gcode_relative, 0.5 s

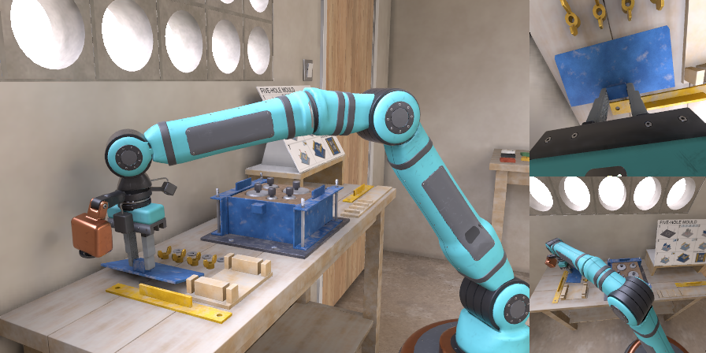R 806 484 35, -1 -7 -100, -98 19 0, 32. Camera 304 1252 385, 29 -94 -20, -96 -30 -1

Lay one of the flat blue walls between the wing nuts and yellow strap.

G91 G1 X0.5 Y3.2 Z-9.0 A1.4 B-0.2 C0.0 S28.8
